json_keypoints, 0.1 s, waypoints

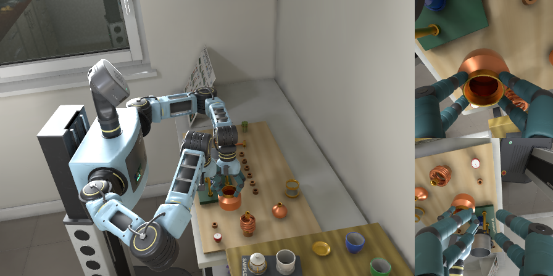R 350 -66 260, -3 34 -94, -100 -9 0, 31, tips 19 -24 131, 19 23 131, -19 23 131, -19 -22 131. L 415 47 122, 0 -16 -99, 99 -10 2, 38, tips 19 27 130, 19 -28 131, -19 -27 131, -19 27 130. Base. Camera 521 -1026 1110, -13 81 -57, 99 10 -8
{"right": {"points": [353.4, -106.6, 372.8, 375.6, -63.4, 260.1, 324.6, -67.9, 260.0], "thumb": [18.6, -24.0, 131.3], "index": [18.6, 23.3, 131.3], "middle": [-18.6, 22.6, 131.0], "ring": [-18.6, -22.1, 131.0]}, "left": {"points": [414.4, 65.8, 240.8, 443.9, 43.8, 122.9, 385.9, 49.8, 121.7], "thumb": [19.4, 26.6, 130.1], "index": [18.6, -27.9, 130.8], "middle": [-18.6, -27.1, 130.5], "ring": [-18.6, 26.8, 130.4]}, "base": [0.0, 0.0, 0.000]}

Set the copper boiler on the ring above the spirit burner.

{"right": {"points": [353.6, -105.5, 372.9, 375.9, -62.5, 260.1, 324.8, -67.0, 260.0], "thumb": [18.6, -24.1, 131.0], "index": [18.6, 23.2, 131.0], "middle": [-18.6, 22.7, 130.9], "ring": [-18.6, -21.4, 131.2]}, "left": {"points": [426.7, 109.9, 298.9, 457.2, 97.9, 181.3, 413.6, 106.4, 177.6], "thumb": [18.5, 13.0, 127.0], "index": [18.6, -5.7, 124.0], "middle": [-18.6, -5.7, 124.0], "ring": [-18.6, 6.4, 124.1]}, "base": [0.2, -0.4, 0.000]}
